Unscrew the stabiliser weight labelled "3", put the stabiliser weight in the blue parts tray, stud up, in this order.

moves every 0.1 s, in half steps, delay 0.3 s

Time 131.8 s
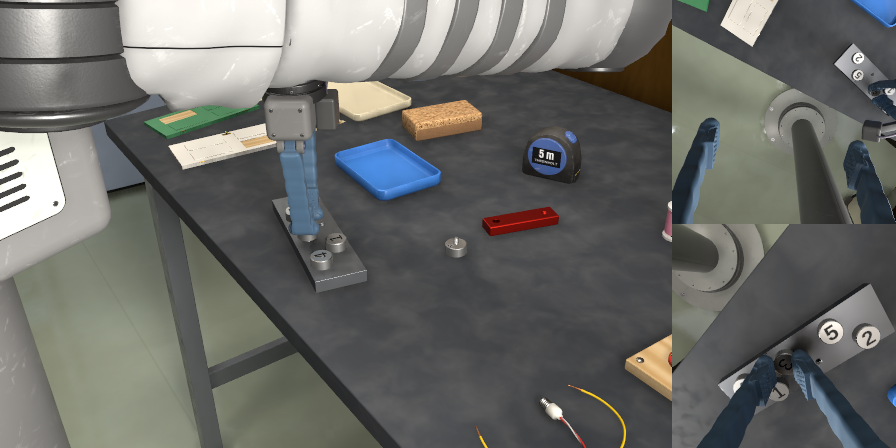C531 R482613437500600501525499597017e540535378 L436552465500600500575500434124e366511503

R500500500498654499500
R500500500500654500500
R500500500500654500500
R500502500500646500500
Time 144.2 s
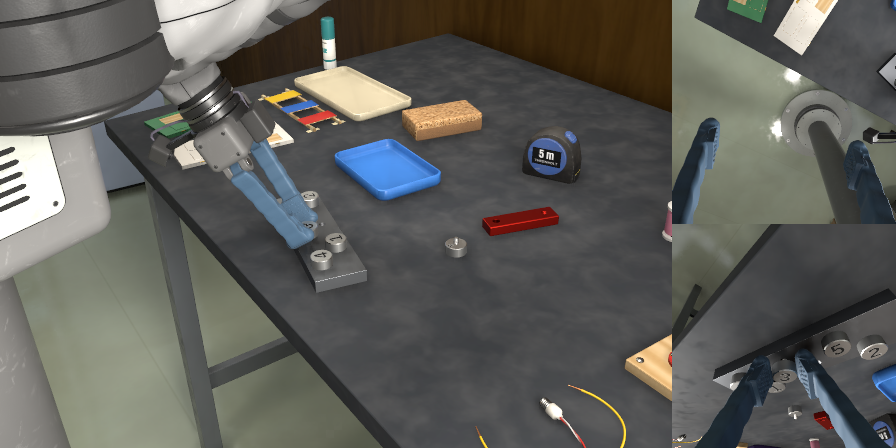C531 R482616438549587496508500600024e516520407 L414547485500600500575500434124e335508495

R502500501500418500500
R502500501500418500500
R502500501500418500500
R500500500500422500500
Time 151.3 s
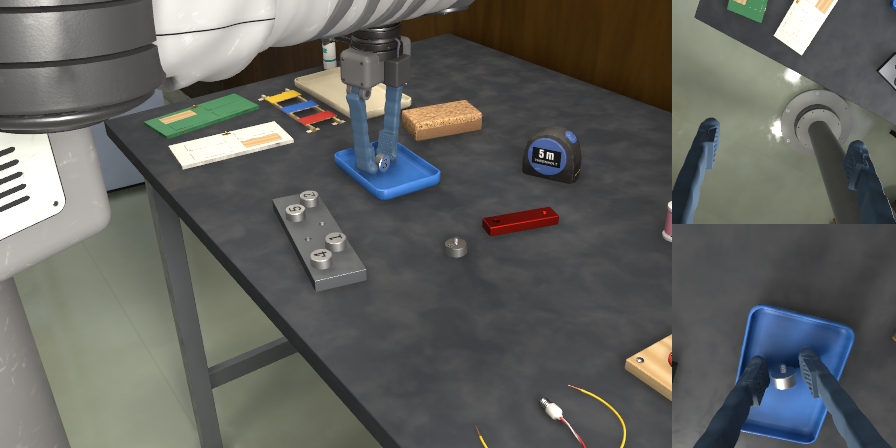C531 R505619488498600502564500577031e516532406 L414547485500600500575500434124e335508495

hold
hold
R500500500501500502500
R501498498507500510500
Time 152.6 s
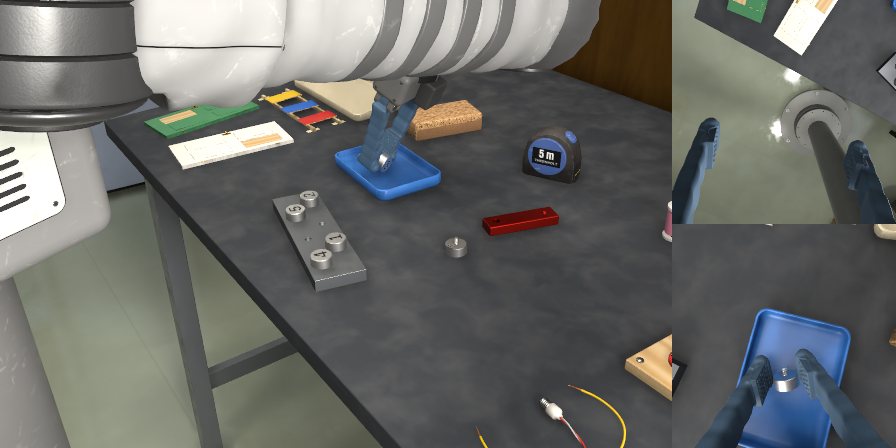C531 R505617487465589528563500577024e532539389 L414547485500600500575500434124e335508495

R508506494
R506508493502500501500
R506510493
R506510493
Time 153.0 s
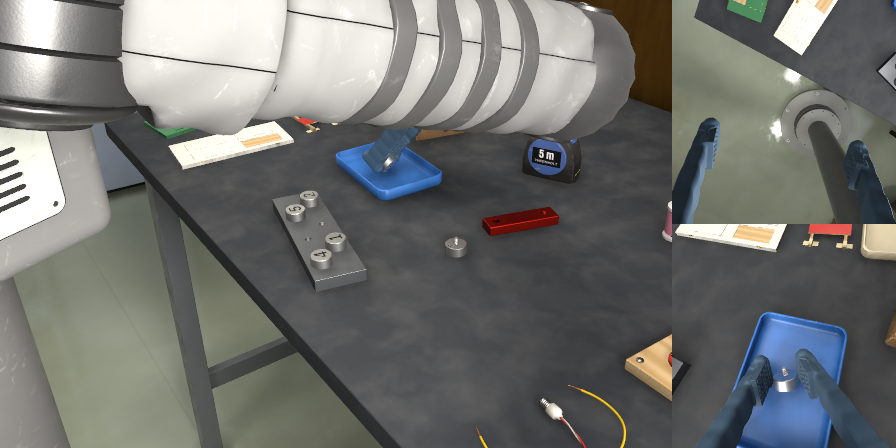C531 R507617487451578540563500577024e536549379 L414547485500600500575500434124e335508495

hold
R503506497500500500507
hold
hold
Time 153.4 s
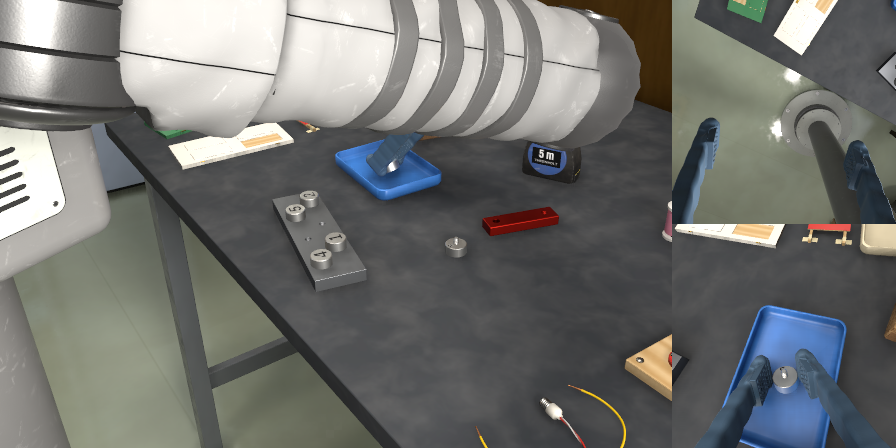C531 R508618486451577540563500577024e536550378 L414547485500600500575500434124e335508495

hold
hold
hold
hold
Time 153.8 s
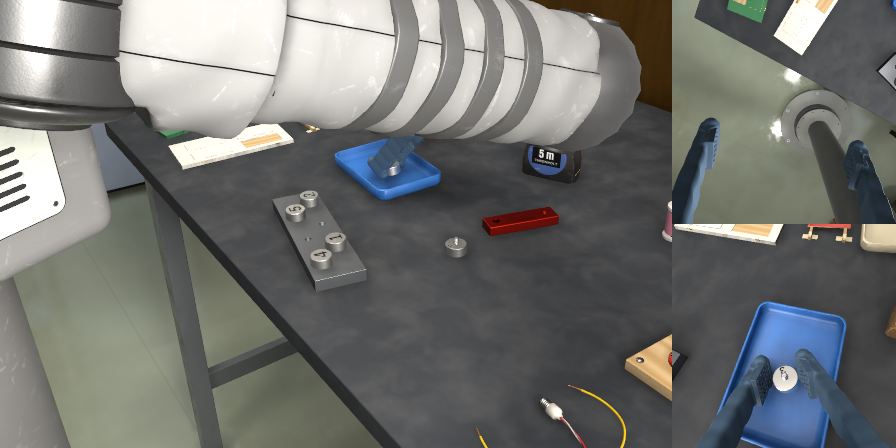C531 R508618485451577540563500577029e536550377 L414547485500600500575500434124e335508495

hold
R503484497
R508464492498500499528
R519436485495500495500
R527418476491500489500
R535410472488500484500e532416490
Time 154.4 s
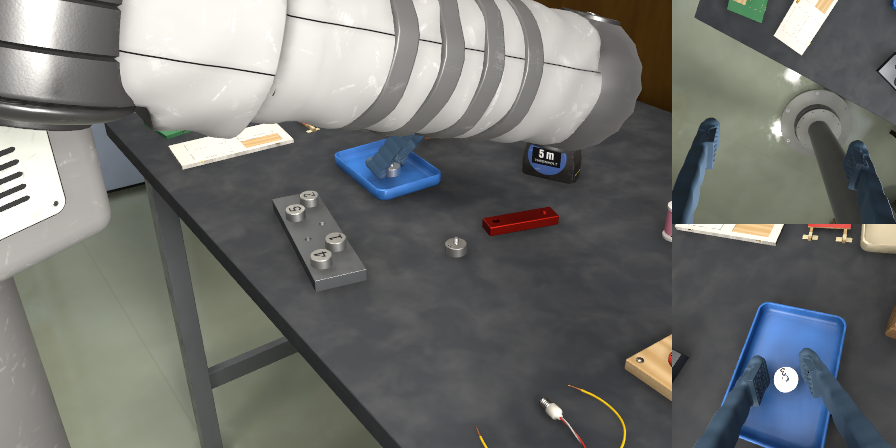C531 R508617485451577540563500577032e536550377 L414547485500600500575500434124e335508495

R538412469484500483500
R535420470485500486500
R530432473487500486500
R522448479489500489500
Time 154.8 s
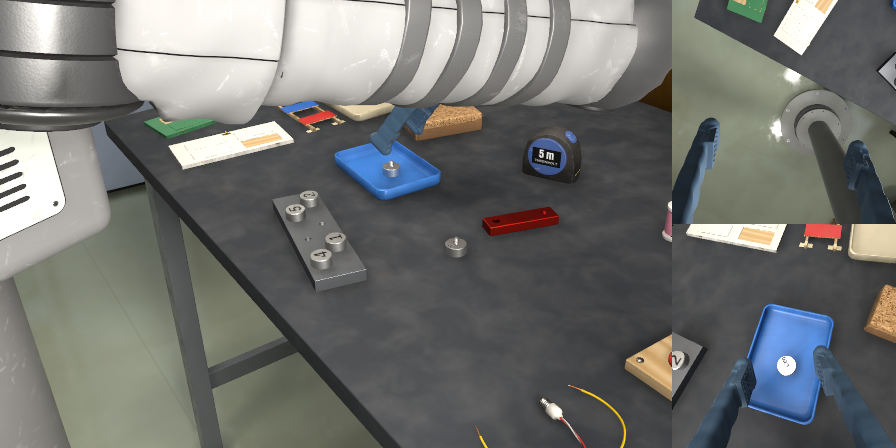C531 R513604481457582537564499577060e541541375 L414547485500600500575500434124e335508495

R516462486492500492500
R508478492
hold
R502498499498498499500
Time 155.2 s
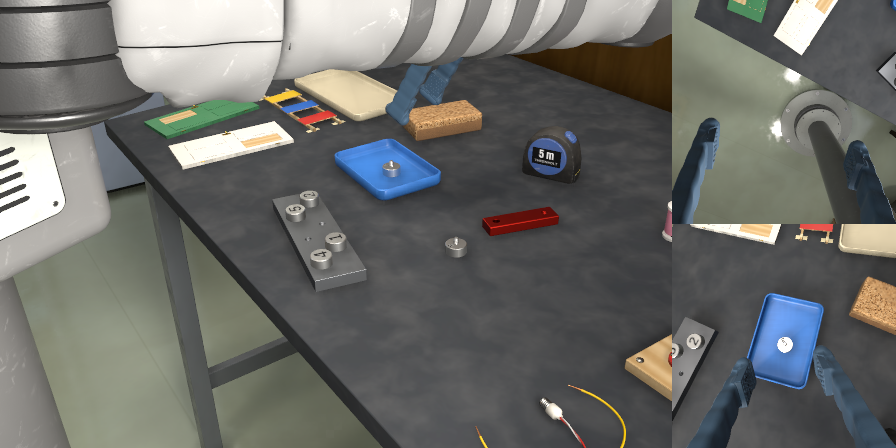C531 R518593477464588531564499577060e544530373 L414547485500600500575500434124e335508495

hold
hold
R500500500500500500500
hold
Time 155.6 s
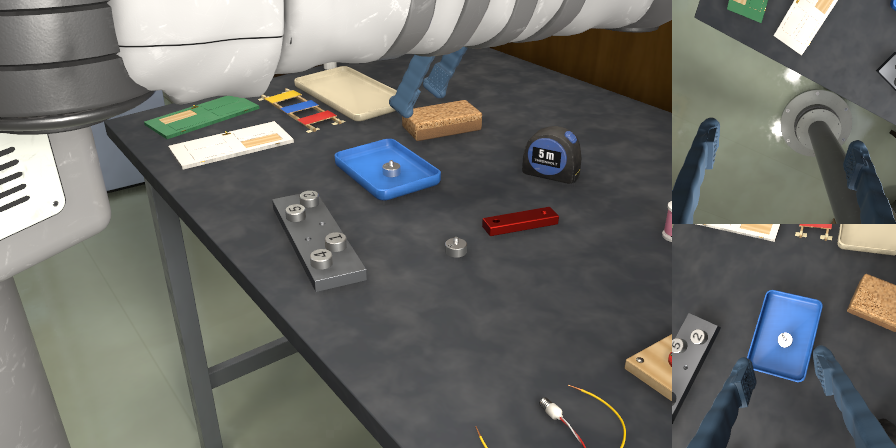C531 R519591476465589530564500577060e544527374 L414547485500600500575500434124e335508495

hold
hold
hold
hold
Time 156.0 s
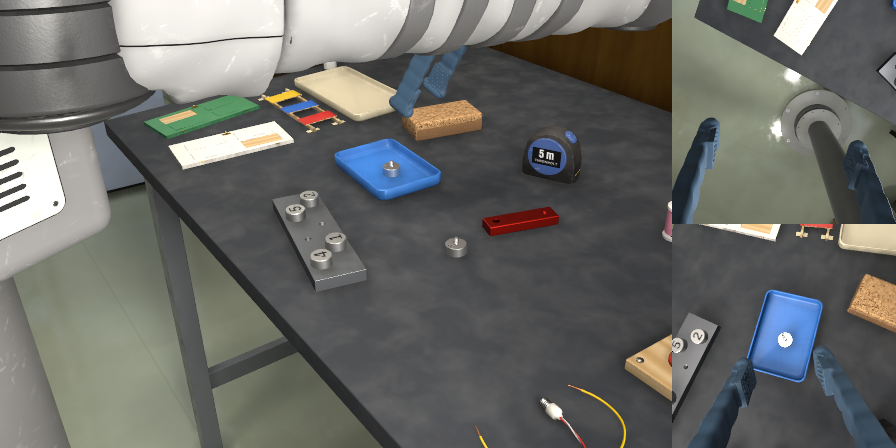C531 R519591476465589529564500577060e544527374 L414547485500600500575500434124e335508495

hold
hold
hold
hold
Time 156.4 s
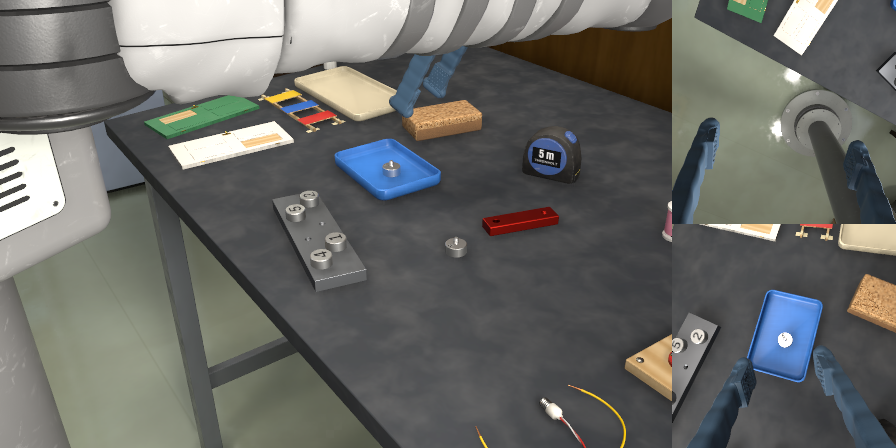C531 R519591476465589529564500577060e544527374 L414547485500600500575500434124e335508495

done
